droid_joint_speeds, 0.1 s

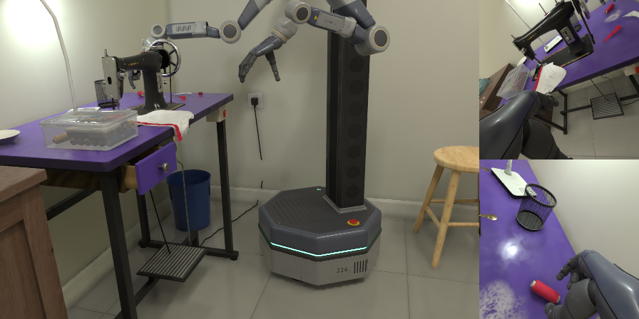R joints 8 52 10 38 14 -58 -32, 700 -257 808, -1 6 -100, 98 22 0, 25, tips 15 18 125, 16 74 126, 6 44 75, -10 40 66, -21 39 60. L joints -7 -33 23 138 24 -69 -17, 303 231 866, 5 0 -100, -99 13 -5, 96, tips 15 12 123, 21 -106 124, 4 -106 125, -13 -107 122, -28 -104 102. Torso joints 582. Base. Camera 662 1616 1067, -18 -93 -32, -98 21 -5

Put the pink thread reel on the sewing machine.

[0.01, -0.02, 0.02, -0.23, 0.05, 0.23, -0.10, 0.80, 0.000, 0.013, 0.000, 0.001, -0.018, 0.000, 0.000, 0.000, 0.000, 0.000, 0.000, 0.000, 0.000, 0.000, 0.000, 0.00, 0.00, 0.00, 0.00, 0.00, 0.00, 0.00, 0.00, 0.000, 0.000, 0.000, 0.000, 0.000, 0.000, 0.000, 0.000, 0.000, 0.000, 0.000, 0.000, 0.000, 0.000, 0.000, 0.000, 0.000, 0.000, 0.00]
